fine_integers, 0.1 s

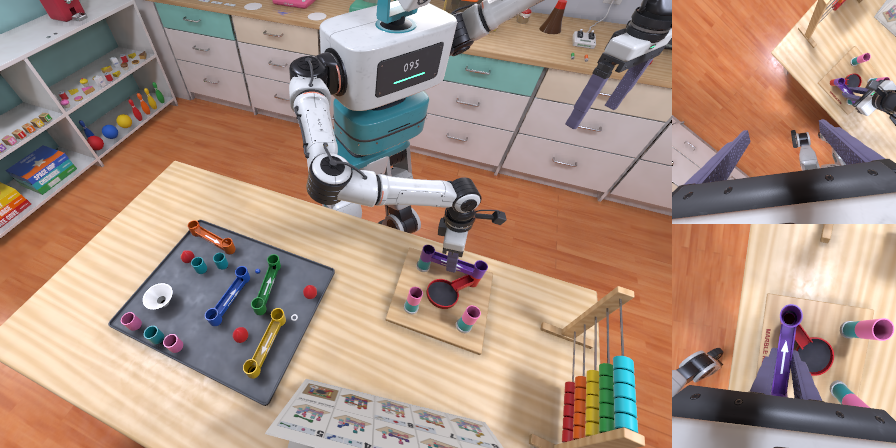R 509 -65 81, 12 9 -99, 61 -79 0, 25. L 496 245 439, 0 0 -100, 0 -100 0, 128. Base. Camera 796 -585 899, -54 30 -78, 50 87 -2
50928,-6528,8097,-29209,-9973,-2211,2491,49570,24496,43918,31405,32,7,12800,0,0,0

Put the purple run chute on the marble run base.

50936,-6529,7799,-29220,-9979,-2197,3791,49613,24510,43897,31404,34,-4,12800,7,-2,0
